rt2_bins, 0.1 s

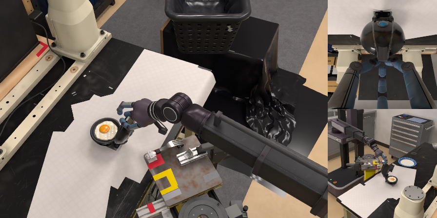R 182 912 207, 0 79 -61, -87 31 39, 13, tips 0 -14 147, 13 8 147, -13 7 147. Camera -380 460 1176, 53 28 -80, 44 -90 -3

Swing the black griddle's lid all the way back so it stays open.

0 129 127 128 128 128 128 236 128 128 128 128 127 127 128 128 128
